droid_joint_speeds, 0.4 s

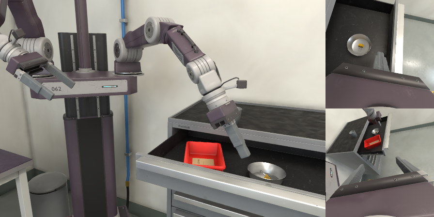R joints 20 17 139 74 55 39, 372 -80 274, 29 74 -61, 88 -46 -13, 110. L joints 14 69 56 -29 28 49, 659 399 120, 41 34 -84, 64 -77 1, 0. Torso joints 771. Camera 1178 -6 403, -92 30 -25, 31 95 0

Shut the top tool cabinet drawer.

[0.00, 0.00, 0.00, 0.00, 0.00, 0.00, 0.00, -0.44, 0.09, -0.29, -0.07, 0.43, 0.46, 1.00, 0.000]
